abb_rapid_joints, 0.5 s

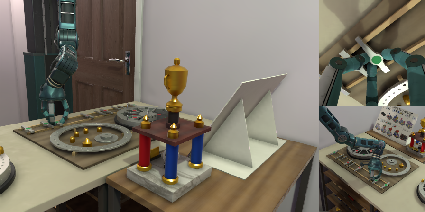R joints 36 26 52 -33 -101 -55, 357 -278 27, 0 0 -100, 94 33 0, 19, tips 0 -13 152, 25 14 153, -10 6 152. Torso joints 786. Base. Camera 1260 -828 353, -56 79 -24, 81 59 5
MoveAbsJ [36.4,25.8,51.7,-32.9,-100.9,-55.1], vmax, fine, tool0;
g_MoveTo 19.0;
Set_thumb [0.0,-12.6,152.4];
Set_index [24.9,14.4,153.2];
Set_middle [-10.5,6.1,152.3];
Set_torso [786.2];
Set_base [0.0,0.0,0.0];

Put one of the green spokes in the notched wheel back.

MoveAbsJ [36.4,25.8,51.6,-32.8,-100.8,-55.1], vmax, fine, tool0;
g_MoveTo 3.8;
Set_thumb [0.0,-10.7,152.5];
Set_index [17.2,10.0,153.0];
Set_middle [-10.6,6.1,153.3];
